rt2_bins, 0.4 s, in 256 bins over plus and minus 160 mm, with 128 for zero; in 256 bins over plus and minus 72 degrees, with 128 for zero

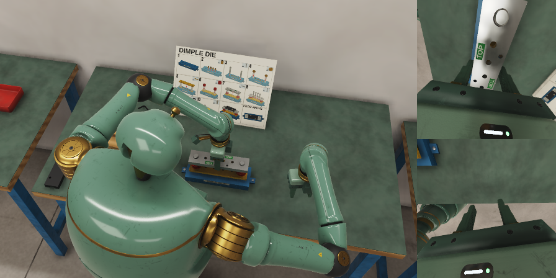R 406 -342 170, 0 0 -100, 51 -86 0, 49. L 430 -19 112, 0 0 -100, 95 31 0, 56. Base. Camera -340 -391 1352, 54 29 -79, 48 -88 0

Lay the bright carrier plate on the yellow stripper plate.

0 128 128 128 128 128 128 141 128 128 121 128 128 128 149 128 128 128
